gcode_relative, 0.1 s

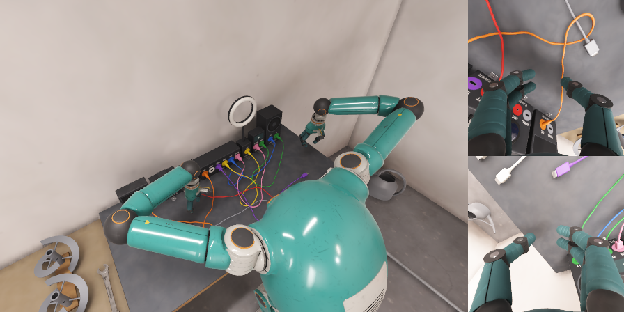R 376 -403 144, 12 -6 -99, 42 91 0, 34, tips 0 -26 146, 12 25 146, -12 25 147. L 438 229 96, 10 8 -99, -72 69 -2, 40, tips 0 32 146, 12 -25 147, -12 -24 147. Base. Camera -175 375 994, 60 -36 -72, -56 -82 -6

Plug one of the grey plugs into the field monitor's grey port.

T1 G91 G1 X0.0 Y0.0 Z0.0 A0.0 B0.0 C0.0 S33.7
T2 G91 G1 X-7.1 Y3.3 Z-0.9 A0.0 B-0.1 C4.1 S30.2
T2 M100 (thumb) 0.0 -4.6 -2.9
T2 M100 (index) 0.0 6.7 -2.5
T2 M100 (middle) 0.0 6.6 -2.5
